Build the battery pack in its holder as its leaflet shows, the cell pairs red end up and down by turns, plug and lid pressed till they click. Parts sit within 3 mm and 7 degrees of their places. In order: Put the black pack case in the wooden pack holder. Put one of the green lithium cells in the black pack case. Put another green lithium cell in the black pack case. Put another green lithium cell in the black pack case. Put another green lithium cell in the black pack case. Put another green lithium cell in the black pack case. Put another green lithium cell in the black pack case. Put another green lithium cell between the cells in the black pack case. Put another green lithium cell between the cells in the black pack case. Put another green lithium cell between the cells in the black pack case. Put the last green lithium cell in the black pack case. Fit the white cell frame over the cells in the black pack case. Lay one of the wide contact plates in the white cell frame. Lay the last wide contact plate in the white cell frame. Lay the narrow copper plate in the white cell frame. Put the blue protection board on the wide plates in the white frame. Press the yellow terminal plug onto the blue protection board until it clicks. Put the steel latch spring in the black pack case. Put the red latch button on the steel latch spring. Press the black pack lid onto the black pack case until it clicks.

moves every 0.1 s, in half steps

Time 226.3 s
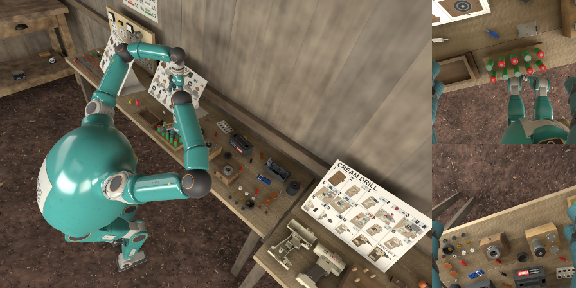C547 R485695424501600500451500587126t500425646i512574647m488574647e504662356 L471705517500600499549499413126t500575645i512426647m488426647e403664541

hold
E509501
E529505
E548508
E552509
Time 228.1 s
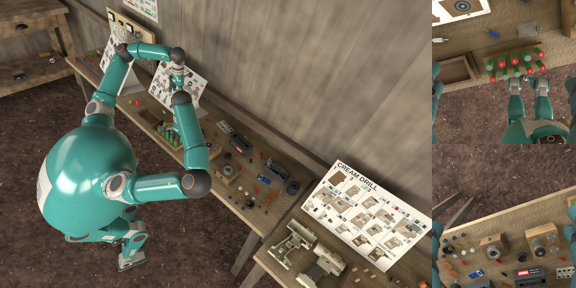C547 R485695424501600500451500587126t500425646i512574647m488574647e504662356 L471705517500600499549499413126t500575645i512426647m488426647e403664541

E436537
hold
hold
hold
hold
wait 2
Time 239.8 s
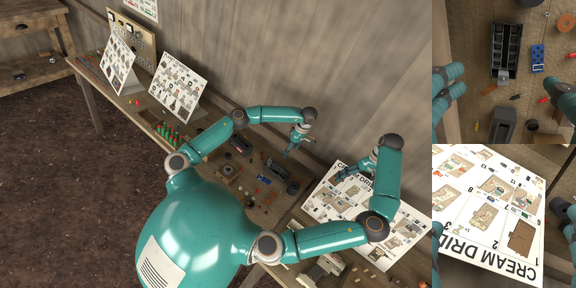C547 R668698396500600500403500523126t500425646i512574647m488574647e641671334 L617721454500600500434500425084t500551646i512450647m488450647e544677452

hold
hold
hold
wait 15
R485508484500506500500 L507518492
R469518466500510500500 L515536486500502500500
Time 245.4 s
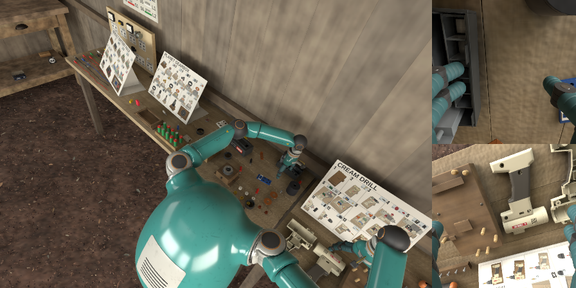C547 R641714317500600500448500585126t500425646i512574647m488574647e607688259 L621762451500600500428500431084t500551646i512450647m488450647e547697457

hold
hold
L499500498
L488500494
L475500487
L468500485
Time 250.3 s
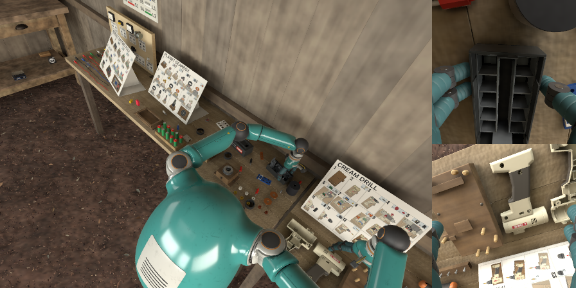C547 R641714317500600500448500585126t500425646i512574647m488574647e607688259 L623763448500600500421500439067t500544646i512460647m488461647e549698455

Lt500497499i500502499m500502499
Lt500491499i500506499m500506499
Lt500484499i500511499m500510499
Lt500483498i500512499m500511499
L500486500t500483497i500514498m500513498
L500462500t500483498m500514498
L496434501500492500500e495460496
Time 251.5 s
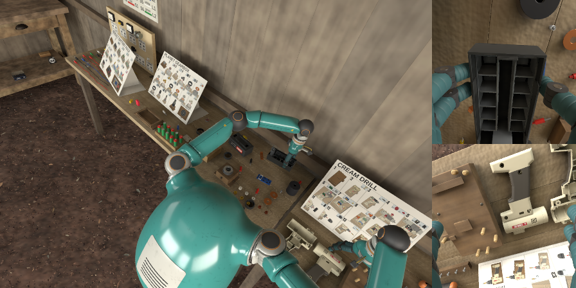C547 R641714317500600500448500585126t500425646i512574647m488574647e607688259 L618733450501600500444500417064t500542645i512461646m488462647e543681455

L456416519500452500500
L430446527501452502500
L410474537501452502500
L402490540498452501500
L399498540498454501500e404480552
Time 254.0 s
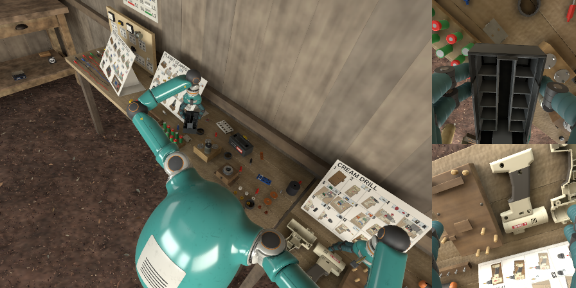C547 R641714317500600500448500585126t500425646i512574647m488574647e607688259 L488720501501600499600499501064t500542645i512461646m488462647e431691464

L404500539501456502500
L404500539498454501500e470504468
L402500540498456501500e474490467
L402502540501456502500e480486470
L404504539501456502500e484478469
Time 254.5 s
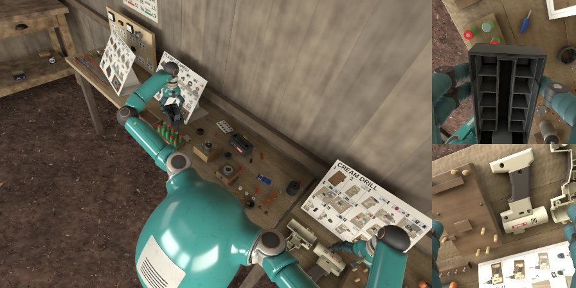C547 R641714317500600500448500585126t500425646i512574647m488574647e607688259 L461720512500600499591500543064t500542645i512461646m488462647e423691455

L416516535500456500500e489476473
L437534526500460500500
L459546516501466502500
L479548509501474502500
L491536505500484500500
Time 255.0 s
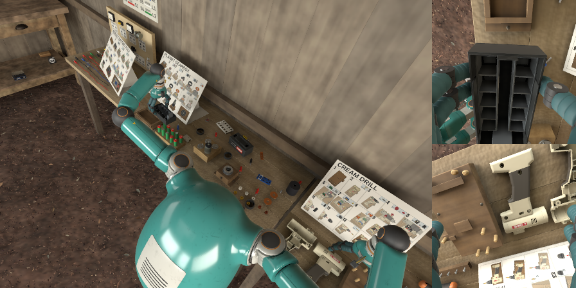C547 R641714317500600500448500585126t500425646i512574647m488574647e607688259 L445729518500600500571500571064t500542645i512461646m488462647e420688450

hold
hold
hold
hold
hold
B499503500
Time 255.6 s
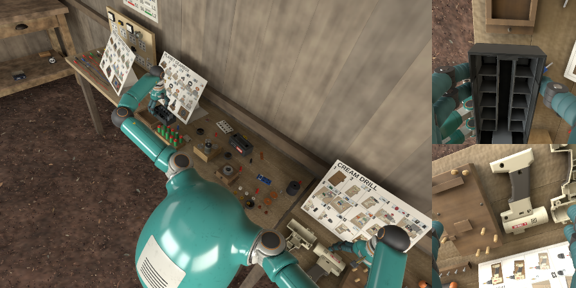C547 R641714317500600500448500585126t500425646i512574647m488574647e607688259 L445731518500600500569500573064t500542645i512461646m488462647e420688450

B496509500
L497502500 B493515500
B491521500
B489526500
B488530500
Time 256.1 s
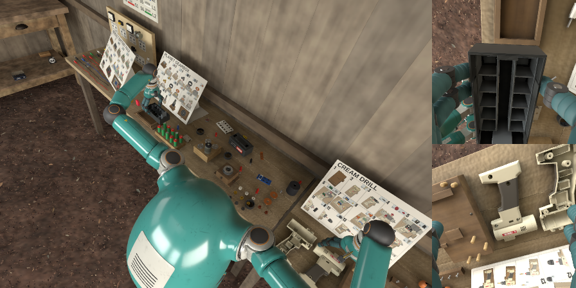C547 R631714321500600500448500585126t500425646i512574647m488574647e598688262 L434731522500600500569500573064t500542645i512461646m488462647e411688453

B487533500
B486534500
B485534501
B485533501
B487531500
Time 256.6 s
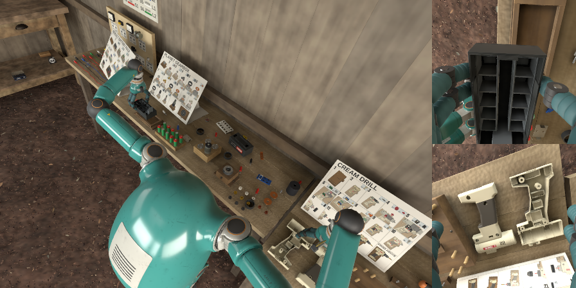C547 R611714328500600500447500585126t500425646i512574647m488574647e580688269 L414731529500600500569500573064t500542645i512461646m488462647e392688460

B488528500
B490524500
B492519500
B495513500
B497507500
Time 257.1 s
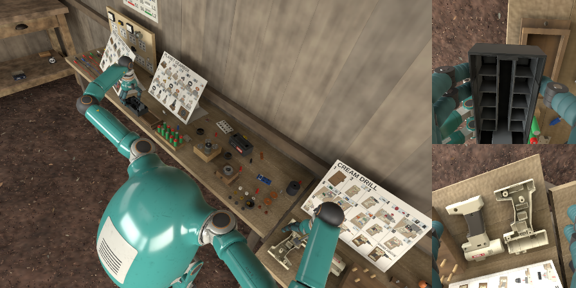C547 R600714333500600500447500585126t500425646i512574647m488574647e567688274 L403731533500600500569500573064t500542645i512461646m488462647e379688464

hold
hold
hold
hold
hold
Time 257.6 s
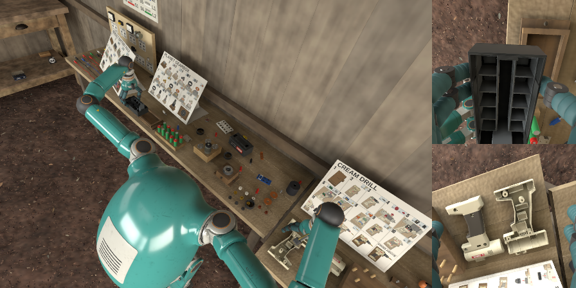C547 R600714332500600500447500585126t500425646i512574647m488574647e567688274 L403731533500600500569500573064t500542645i512461646m488462647e379688464

L509516511
L521532524499500498500
L534548537498500497500
L541560547498500497500
L542566548498500497500
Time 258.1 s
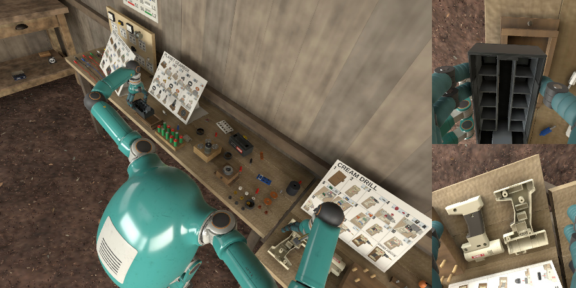C547 R600714332500600500447500585126t500425646i512574647m488574647e567688274 L411743542502600498569501573064t500542645i512461646m488462647e384689472

L540562545498498497500
L526552530
L514538515
L504520505502500499500
hold
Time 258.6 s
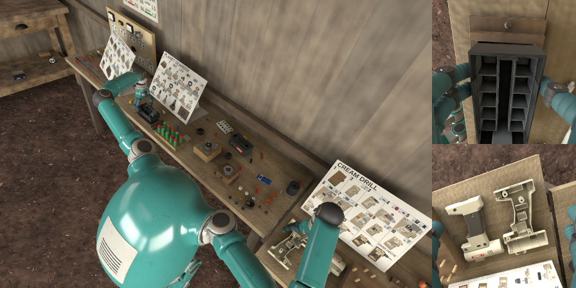C547 R600714332500600500447500585126t500425646i512574647m488574647e567688274 L416754547503600497568500573064t500542645i512461646m488462647e390690479

hold
hold
L500500497503500498500
L500500497506500498500
L499498496510500497500
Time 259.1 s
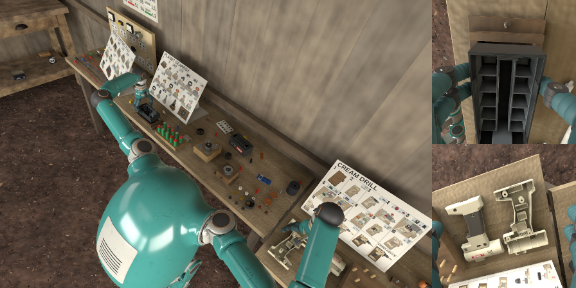C547 R600714332500600500447500585126t500425646i512574647m488574647e567688274 L416754547504600500568497573064t500542645i512461646m488462647e389690477

L500496497515500496500
L500498497512500496500
L500500497510500497500
L500504497508500497500
L499508498
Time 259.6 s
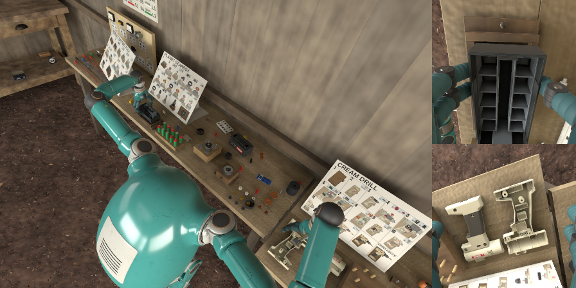C547 R600714332500600500447500585126t500425646i512574647m488574647e567688274 L416754547507599510568488572064t500542645i512461646m488462647e384689472

L499508498
L498506497
L498504494e495506496
L498504494
L501502494
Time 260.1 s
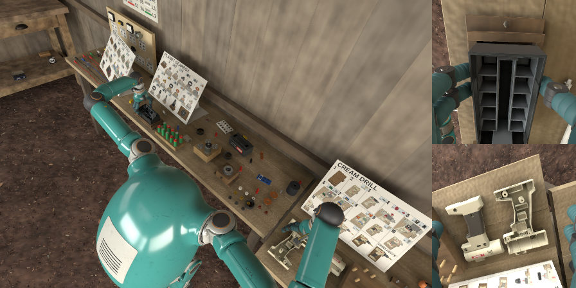C547 R600714332500600500447500585126t500425646i512574647m488574647e567688274 L416756546507599510568487572064t500543645i512462646m488462647e384689471

L501502494498500501500
L502504496494500502500
L502508499492500503500
L503510500490500503500
L503510500490500503500
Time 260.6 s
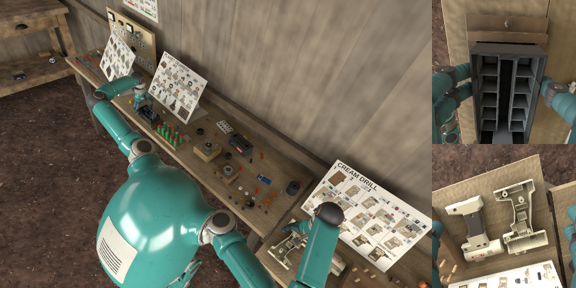C547 R600714333500600500447500585126t500425646i512574647m488574647e567688274 L416757546506600506568492573064t500543646i512462646m488462647e385690474

L503510500490500503500
L502508499490500503500
L502508499491500505500
L501510502492500503500
L501512502
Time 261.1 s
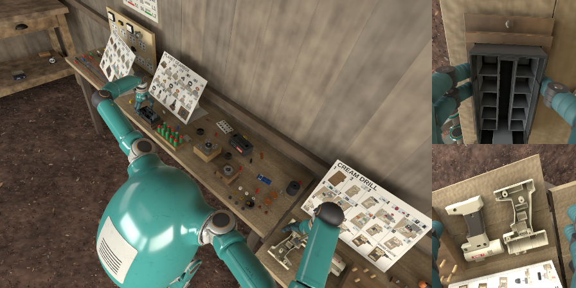C547 R600714332500600500447500585126t500425646i512574647m488574647e567688274 L416760547503600498568500573064t500543646i512462646m488462647e390690478

L500510503
hold
L501504502
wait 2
Lt500491499i500506499m500506499
Lt500499500i500501500m500501500
Lt500502500i500499500m500499500
Lt500503500i500498500m500498500
Lt500504500i500497500m500497500
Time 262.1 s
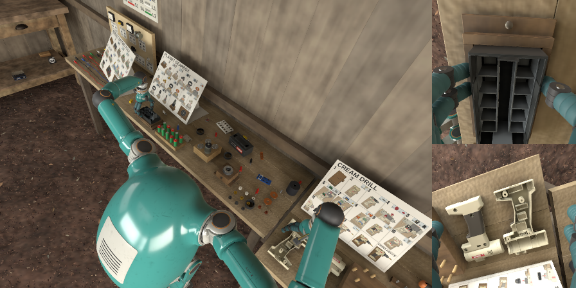C547 R600714332500600500447500585126t500425646i512574647m488574647e567688274 L416761547503600498568500573069t500546646i512460646m488460647e390691479

Lt500507500i500490500m500490500
Lt500505500m500491500
Lt500502500i500491501
Li500497501
hold
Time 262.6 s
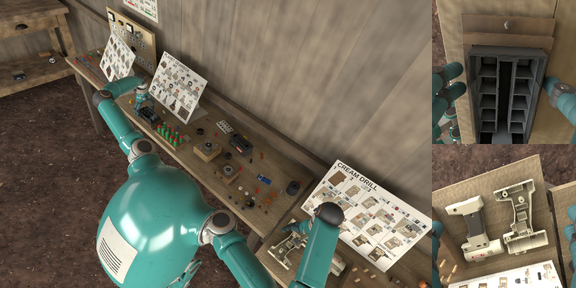C547 R600714332500600500447500585126t500425646i512574647m488574647e567688274 L417761547503600498568500573083t500551646i512450647m488451647e390691479

L500488500i500501500
L500464500
L498450501
L500450500
L500464500
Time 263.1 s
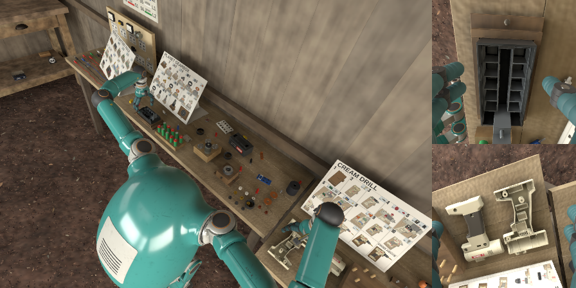C547 R600714332500600500447500585126t500425646i512574647m488574647e567688274 L417751547503600498568499573083t500550646i512451647m488451647e390690478

L497484500
hold
L500500500
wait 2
L508482494t500496500i500504500m500504500
L516466485t500488500i500512500m500512500
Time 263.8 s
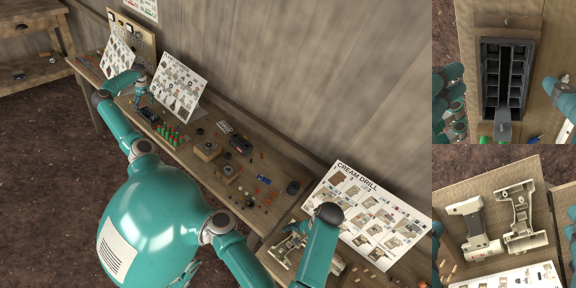C547 R600714333500600500447500585126t500425646i512574647m488574647e567688274 L417748546503600498568500573081t500550646i512451647m488451647e390690478

L534464469501500502500m500512500
L555474453t500492500i500512500m500512500
L566486444500500503500t500492500i500512500m500512500
L569496439500500503500t500489500i500512500m500512500e491504492
L569500436t500488500i500512500m500512500
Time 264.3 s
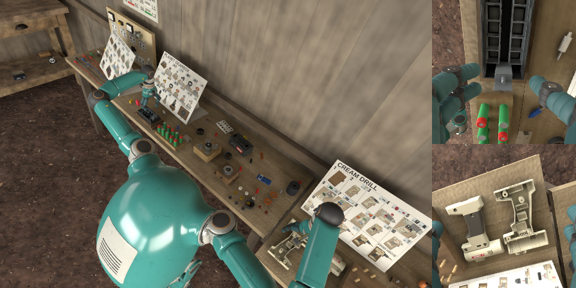C547 R600714332500600500447500585126t500425646i512574647m488574647e567688274 L432742534501600499568500573047t500534646i512470647m488470647e387689475

L571500438500500500500t500488500i500512500m500512500
L569500439500500500500i500506500m500505500
L569500439t500494500i500505500m500505500
L566504441500500500500t500497499i500503499
L559508449501500502500t500493498i500507498m500506498
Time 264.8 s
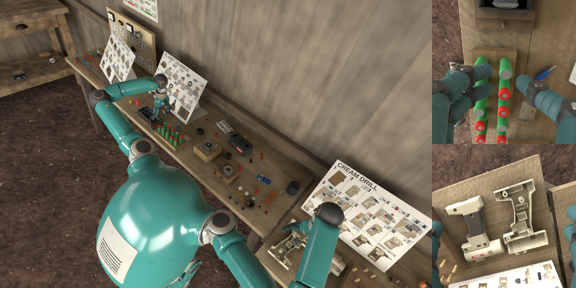C547 R600714332500600500447500585126t500425646i512574647m488574647e567688274 L451742517500600500568500573023t500521646i512481647m488481647e388689476

L538520468t500499500i500501500m500501500
L515530486
L503522498
hold
L500500500
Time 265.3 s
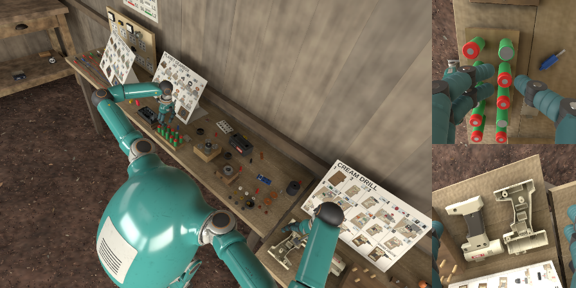C547 R600714332500600500447500585126t500425646i512574647m488574647e567688274 L456747513500600500568500573020t500520645i512482647m488482647e390689478

hold
L502502499
L509510498
L515522496
L513526497
L506524498
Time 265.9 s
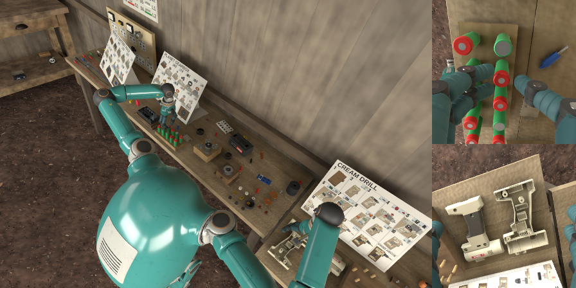C547 R600714332500600500447500585126t500425646i512574647m488574647e567688274 L458751512500600500568500573020t500520645i512482647m488482647e392689479

L502514499
L500504500
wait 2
Lt500495500i500505500m500505500
hold
Lt500495500i500505500m500505500
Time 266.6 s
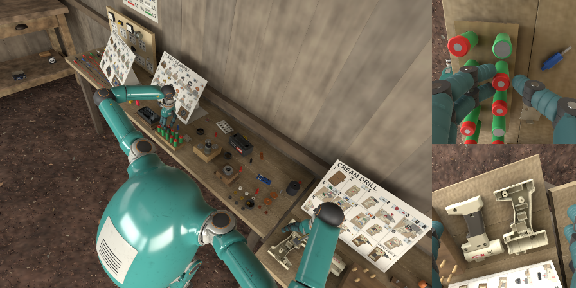C547 R600714332500600500447500585126t500425646i512574647m488574647e567688274 L459753512500600500568500573014t500516645i512485647m488485647e392689480

Lt500495500i500505500m500505500
Lt500499500i500506500m500503500
Lt500498499i500502499m500502499
Lt500494497i500504498m500504498
L500502500t500490496i500505497m500506497
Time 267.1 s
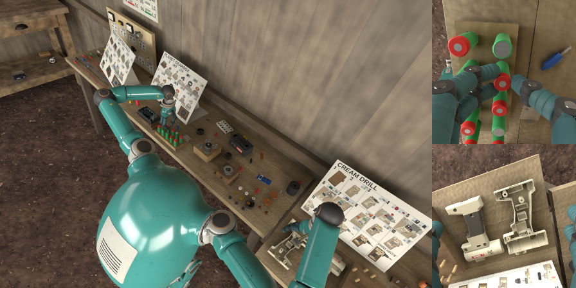C547 R600714332500600500447500585126t500425646i512574647m488574647e567688274 L459753512500600500568500573010t500514645i512488647m488488647e392689480

L500490500i500506497
L500468500m500507498
L500442500
L500420500i500506498
L486418508m500507497
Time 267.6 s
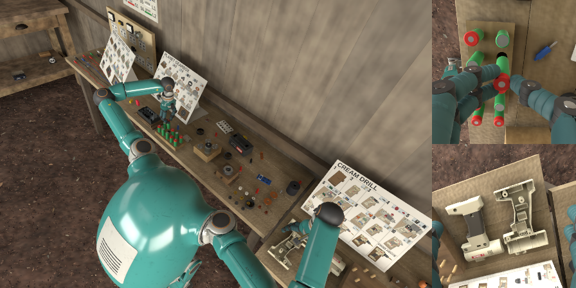C547 R600714332500600500447500585126t500425646i512574647m488574647e567688274 L458739512500600500568499573009t500514645i512488646m488488647e392688479

L466432521
L445456537e486504488
L430482547e479508483
L421496551
L418500554
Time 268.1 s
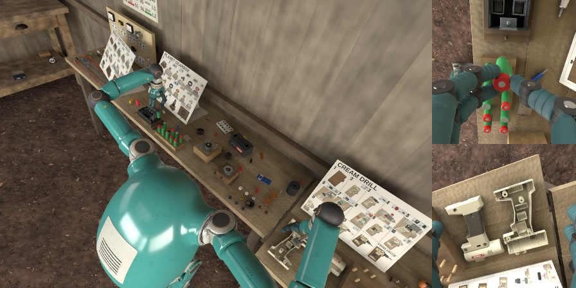C547 R600714332500600500447500585126t500425646i512574647m488574647e567688274 L441731524500600500568500573008t500514645i512488646m488488647e387689475

L422502553
L425504550
L441518538
L469542519
L491554507
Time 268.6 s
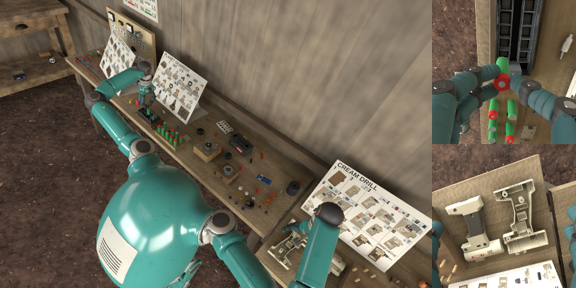C547 R600714332500600500447500585126t500425646i512574647m488574647e567688274 L426737533500600500568500573008t500514645i512488646m488488647e385689472

L498548501e496506498
L500532500e496506498
Le497504500
L500502500
hold
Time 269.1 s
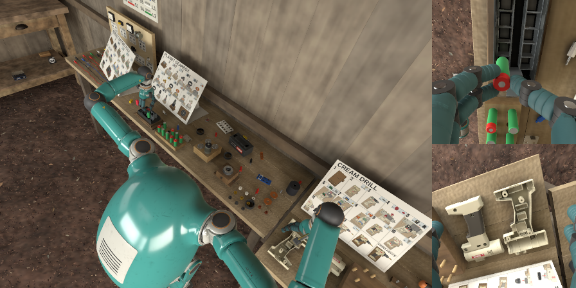C547 R600714332500600500447500585126t500425646i512574647m488574647e567688274 L426743533500600500568500573008t500514645i512488646m488488647e384690472

hold
L502504499499500498500
L502508499498500497500
L502506499
hold
L500504500
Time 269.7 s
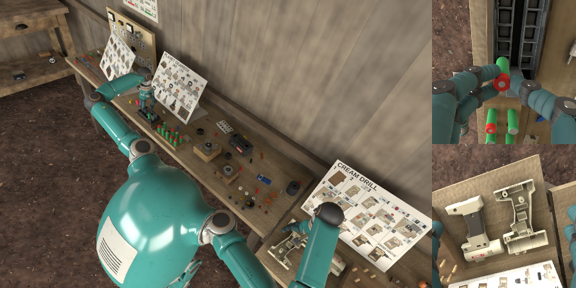C547 R600714332500600500447500585126t500425646i512574647m488574647e567688274 L426744533501600499568500573008t500514645i512488646m488488647e384690472

L500508500
L500508500
L500506500
hold
hold
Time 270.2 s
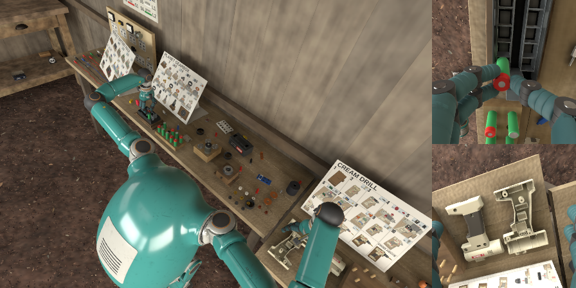C547 R600714332500600500447500585126t500425646i512574647m488574647e567688274 L426746533501600499568500573008t500514645i512488646m488488647e384690472

hold
L501504502
L501510502
L500520500
L499526498
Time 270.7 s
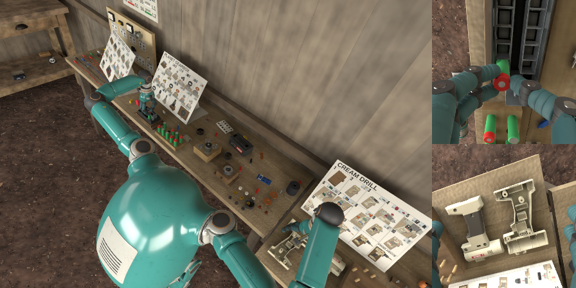C547 R600714332500600500447500585126t500425646i512574647m488574647e567688274 L426749533501600499568500573008t500514645i512488646m488488647e384690472

L500518500
hold
hold
hold
Lt500496499i500503499m500504499
Lt500501500i500501500m500501500
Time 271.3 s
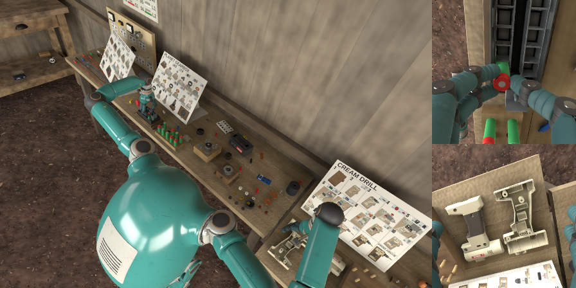C547 R600714332500600500447500585126t500425646i512574647m488574647e567688274 L426750533501600499568500573009t500514646i512488647m488488647e384690472

Lt500501500i500498500m500498500
Lt500502500i500497500m500497500
Lt500503500i500496500m500496500
Lt500503500i500496500m500496500
hold
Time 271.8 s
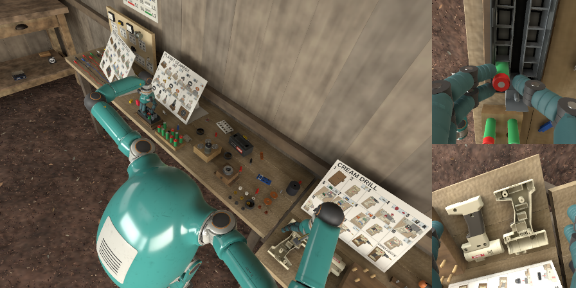C547 R600714332500600500447500585126t500425646i512574647m488574647e567688274 L426750533501600499568500573018t500518646i512484647m488483647e384690472

Li500498500
Lt500501500
Li500499500
L500488497
L502464496
L522456486
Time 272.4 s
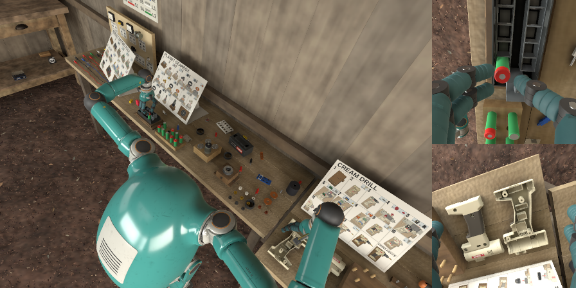C547 R600714332500600500447500585126t500425646i512574647m488574647e567688274 L427745533501600499568500573020t500519646i512482647m488482647e384689472

L552466465
L572480449
L580492443501500502500
L584500442
L584500442
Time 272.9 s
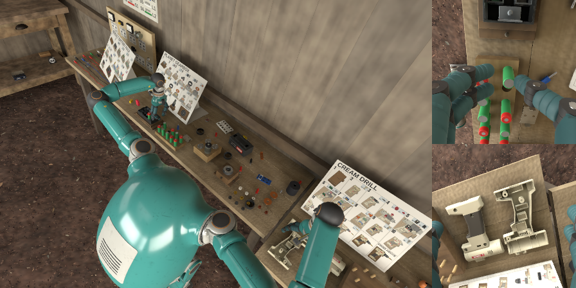C547 R600714332500600500447500585126t500425646i512574647m488574647e567688274 L448742519501600500568499573020t500519646i512482647m488482647e386688474

L582500442498500501500
L580502443
L563512457
L534528476
L513528490
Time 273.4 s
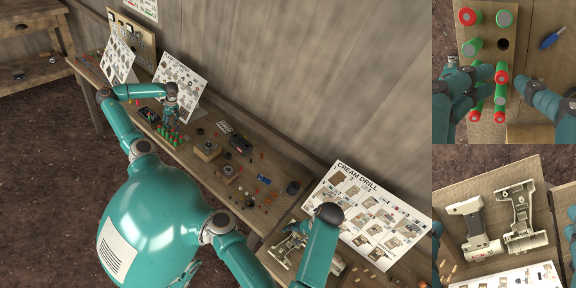C547 R600714332500600500447500585126t500425646i512574647m488574647e567688274 L463746508500600500568500573020t500519646i512482647m488482647e394688481

L503514498
hold
hold
hold
L506514495
L511526491
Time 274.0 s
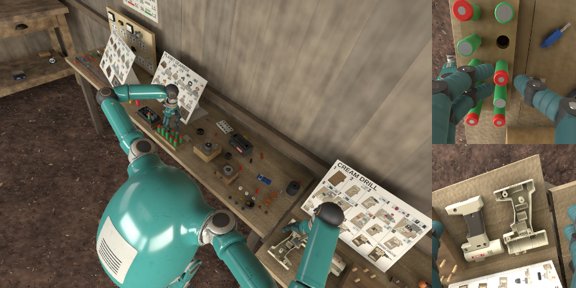C547 R600714332500600500447500585126t500425646i512574647m488574647e567688274 L465749507500600500568500573020t500519646i512482647m488482647e394689482

L507528492
L502526496
L499516498
hold
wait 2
Lt500494500i500505500m500506500
